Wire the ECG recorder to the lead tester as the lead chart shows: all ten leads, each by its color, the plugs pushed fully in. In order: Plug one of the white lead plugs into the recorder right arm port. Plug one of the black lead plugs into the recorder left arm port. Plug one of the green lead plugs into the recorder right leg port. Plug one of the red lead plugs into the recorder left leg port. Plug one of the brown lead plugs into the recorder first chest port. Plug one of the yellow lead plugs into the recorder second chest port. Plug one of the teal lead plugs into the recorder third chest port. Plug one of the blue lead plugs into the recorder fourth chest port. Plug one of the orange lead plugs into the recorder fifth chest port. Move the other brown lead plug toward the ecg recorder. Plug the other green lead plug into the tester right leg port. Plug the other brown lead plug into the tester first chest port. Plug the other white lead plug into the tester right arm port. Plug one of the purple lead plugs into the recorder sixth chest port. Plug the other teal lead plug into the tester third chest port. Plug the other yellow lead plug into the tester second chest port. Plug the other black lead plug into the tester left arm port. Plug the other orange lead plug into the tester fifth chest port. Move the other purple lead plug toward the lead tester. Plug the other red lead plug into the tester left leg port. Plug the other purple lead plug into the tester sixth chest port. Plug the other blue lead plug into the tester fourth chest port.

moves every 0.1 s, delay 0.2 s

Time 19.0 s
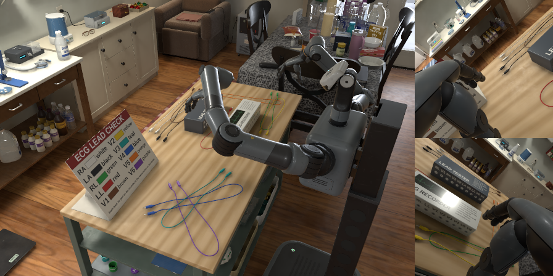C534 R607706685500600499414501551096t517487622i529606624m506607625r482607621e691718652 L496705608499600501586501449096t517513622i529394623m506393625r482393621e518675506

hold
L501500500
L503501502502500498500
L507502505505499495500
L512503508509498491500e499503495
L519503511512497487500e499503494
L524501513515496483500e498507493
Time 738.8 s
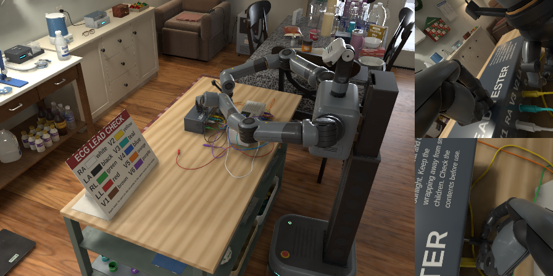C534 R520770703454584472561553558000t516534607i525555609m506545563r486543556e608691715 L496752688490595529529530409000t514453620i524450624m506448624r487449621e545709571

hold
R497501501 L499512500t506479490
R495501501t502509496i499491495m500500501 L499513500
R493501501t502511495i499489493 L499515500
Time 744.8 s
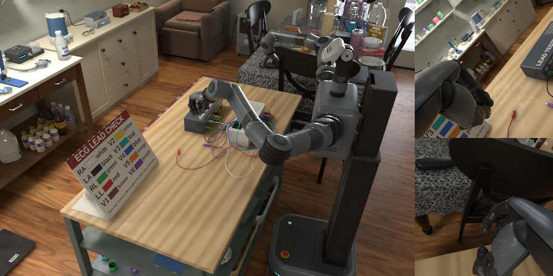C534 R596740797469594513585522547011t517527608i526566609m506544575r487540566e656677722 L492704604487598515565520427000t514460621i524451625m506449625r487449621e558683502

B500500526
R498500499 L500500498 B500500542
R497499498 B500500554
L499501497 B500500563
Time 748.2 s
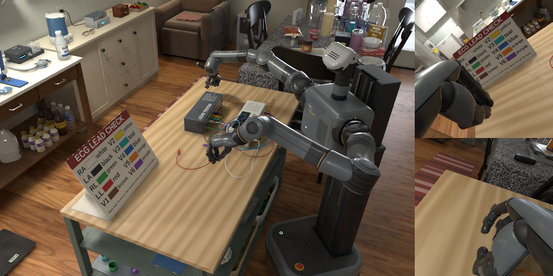C534 R505763772469595509558512580011t517527608i526566609m506544575r487540566e579688704 L510704522481598506594520471000t514460622i524451624m506449625r487449621e618683468

R501507500
hold
hold
hold
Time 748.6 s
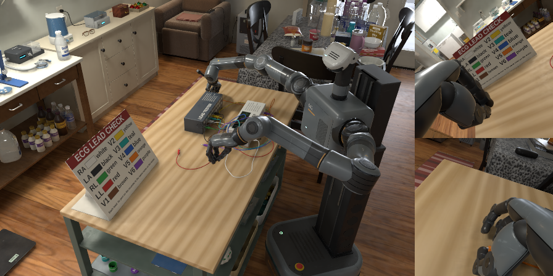C534 R505771772469595510559511580011t517527608i526566609m506544575r487540566e577694703 L510704522481598506594520471000t514460622i524451624m506449625r487449621e618683468

hold
R500499500
hold
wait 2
R507500494500504500500
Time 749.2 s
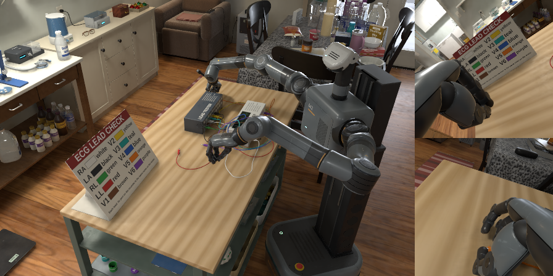C534 R505771772469595510559511580011t517527608i526566609m506544575r487540566e577694703 L510704522481598506594520471000t514460622i524451624m506449625r487449621e618683468

R513500487500507500500
R516499484500508500500
R515499486500508500500
R509500491500505499500
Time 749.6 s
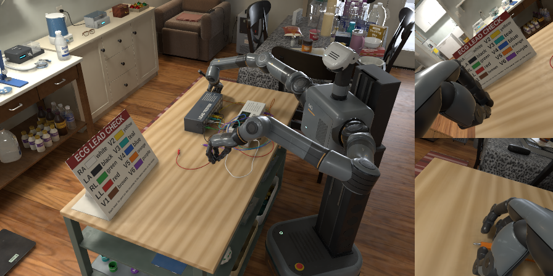C534 R509771769470594513565511576011t517527608i526566609m506544575r487540566e579691705 L509704522481598506594520471000t514460622i524451624m506449625r487449621e618683468

hold
hold
R500500500500500500500
Lt501498499
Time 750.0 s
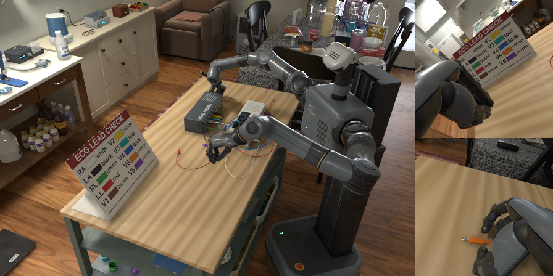C534 R512771766471595515569510572011t517527608i526566609m506544575r487540566e582688706 L510704522481598506594520471000t514460622i524451624m506449625r487449621e618683468

hold
R500500500
R501502502500499500500
R502503503500498500500
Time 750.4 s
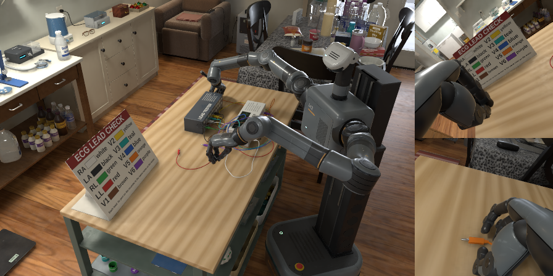C534 R512771766471595515569510572011t517527608i526566609m506544575r487540566e582688706 L510704522481598506594520471000t514460621i524451624m506449625r487449621e618683468

R503503504500497500500
R503503504
R503503503499498500500
R502504502499498500500
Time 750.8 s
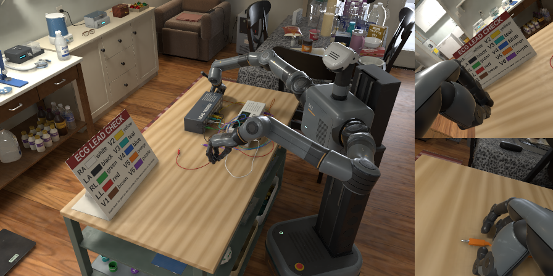C534 R513772767471595514567510574011t517527608i526566609m506544575r487540566e582688706 L510704522481598506594520471000t515460621i524451624m506449625r487449621e618683468

R501505501
R500506500
R500506500
R500506500
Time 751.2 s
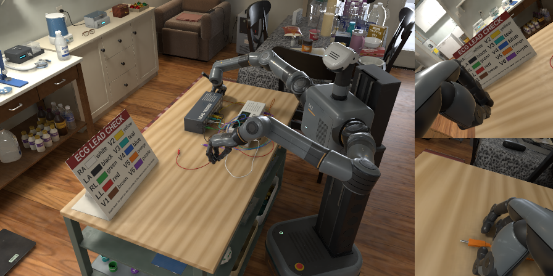C534 R514774768470595512565511575011t517527608i526566609m506544575r487540566e583689706 L510704522481598506594520471000t515460621i524451624m506449625r487449621e618683468

R500505500
R500505500
R500505500
R500505500
